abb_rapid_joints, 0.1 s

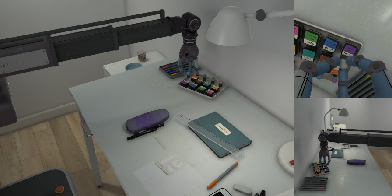R joints 6 217 217 0 -90 -108, 920 -87 80, 0 0 -100, -21 98 0, 13, tips 0 -14 146, 13 7 146, -12 7 146. Torso joints 586. Camera 216 -1090 784, 35 74 -57, 89 -46 -5
MoveAbsJ [5.7,217.4,217.4,-0.1,-90.2,-107.9], vmax, fine, tool0;
g_MoveTo 12.5;
Set_thumb [0.0,-13.8,146.2];
Set_index [13.1,6.8,146.1];
Set_middle [-12.4,7.1,146.4];
Set_torso [586.3];

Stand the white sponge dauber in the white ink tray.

MoveAbsJ [3.8,225.7,225.7,0.1,-90.0,-106.0], vmax, fine, tool0;
g_MoveTo 0.2;
Set_thumb [0.0,-10.2,144.4];
Set_index [8.9,3.9,143.4];
Set_middle [-7.2,3.8,143.5];
